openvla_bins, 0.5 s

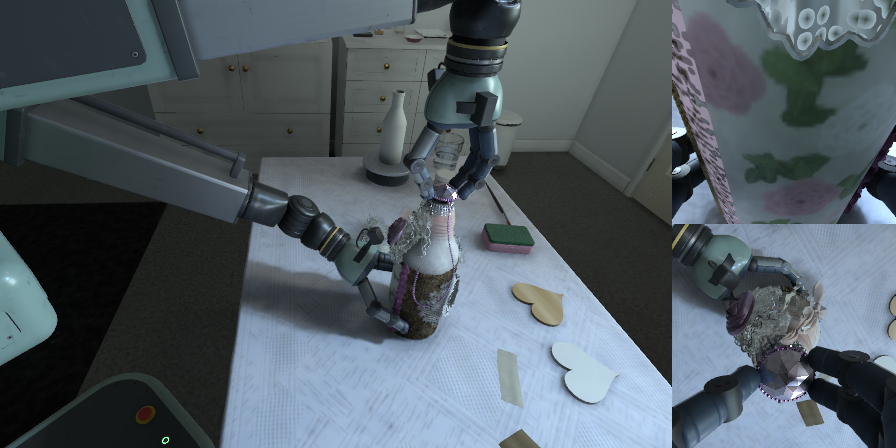R 143 -50 486, -2 79 61, 96 -16 24, 30, tips 0 -24 145, 12 23 146, -12 23 146. L 128 133 632, 80 60 -8, -46 52 -72, 88, tips 0 54 146, 12 -50 146, -12 -51 147. Camera 1274, 4 -80 -60

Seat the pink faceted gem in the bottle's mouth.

128 130 129 128 128 128 31 128 128 128 128 128 128 128 128 128 128 128 128 128 128 128 147 128 128 128 128 128 128 128 128 128
